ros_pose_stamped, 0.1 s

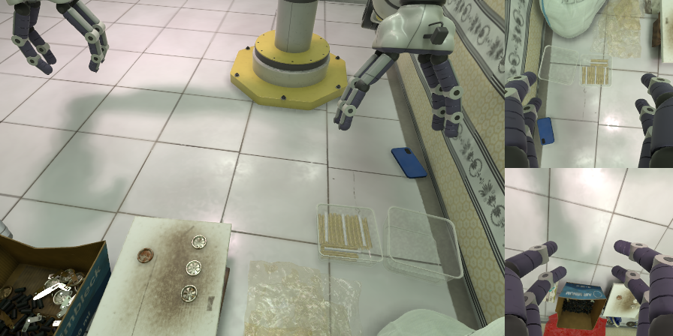R 638 -645 376, 6 3 -100, -16 99 2, 111, tips 29 -74 234, 29 62 234, -29 62 234, -29 -62 234. L 810 205 373, 43 1 -90, 0 -100 -1, 202, tips 29 117 235, 29 -117 234, -29 -117 234, -29 117 234. Camera 1376 -85 806, -67 -4 -74, -8 100 2
right_pose: {position: {x: 0.6384, y: -0.6453, z: 0.3765}, orientation: {x: -0.082, y: 0.996, z: 0.014, w: 0.029}}
right_gripper: {position: 0.1112}
right_thumb: {thumb_x: 0.0295, thumb_y: -0.0743, thumb_z: 0.2344}
right_index: {index_x: 0.0295, index_y: 0.0625, index_z: 0.2344}
right_middle: {middle_x: -0.0295, middle_y: 0.0625, middle_z: 0.2344}
right_ring: {ring_x: -0.0295, ring_y: -0.0623, ring_z: 0.2344}
left_pose: {position: {x: 0.8099, y: 0.2045, z: 0.3727}, orientation: {x: -0.975, y: 0.001, z: -0.222, w: 0.003}}
left_gripper: {position: 0.2017}
left_thumb: {thumb_x: 0.0295, thumb_y: 0.1168, thumb_z: 0.2345}
left_index: {index_x: 0.0295, index_y: -0.1169, index_z: 0.2345}
left_middle: {middle_x: -0.0295, middle_y: -0.1169, middle_z: 0.2345}
left_ring: {ring_x: -0.0295, ring_y: 0.1169, ring_z: 0.2345}

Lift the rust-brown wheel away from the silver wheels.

right_pose: {position: {x: 0.6823, y: -0.6149, z: 0.3785}, orientation: {x: -0.104, y: 0.994, z: 0.012, w: 0.041}}
right_gripper: {position: 0.0909}
right_thumb: {thumb_x: 0.0295, thumb_y: -0.0633, thumb_z: 0.2344}
right_index: {index_x: 0.0295, index_y: 0.0505, index_z: 0.2344}
right_middle: {middle_x: -0.0295, middle_y: 0.0505, middle_z: 0.2344}
right_ring: {ring_x: -0.0295, ring_y: -0.0503, ring_z: 0.2344}
left_pose: {position: {x: 0.8228, y: 0.1993, z: 0.3985}, orientation: {x: -0.965, y: 0.000, z: -0.261, w: 0.001}}
